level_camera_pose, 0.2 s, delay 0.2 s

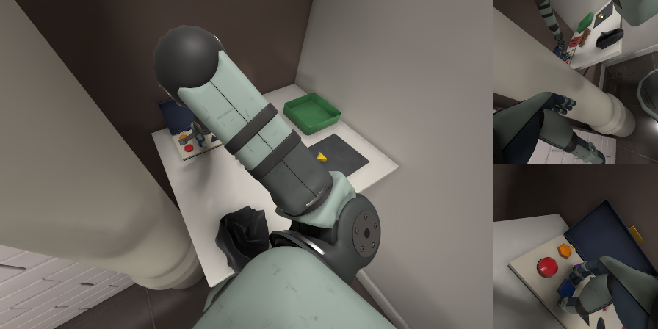R -171 527 487, 0 100 0, -51 0 86, 33, tips 12 16 105, 19 61 105, 5 61 106, -8 34 52. L -384 388 -156, 0 100 1, -16 1 -99, 81, tips 13 10 103, 18 -89 104, 3 -90 105, -11 -90 102. Base. Head -46 54. Camera 552, 0 81 58, 100 0 0
R457632372500600500449500586033t500500500i500500500m500500500r500500500 L404597211500600501484501401081t500500500i500500500m500500500r500500500 B500500500 E500500

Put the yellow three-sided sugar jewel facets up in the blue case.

R457630372500600499449500586034t500499500m500501500
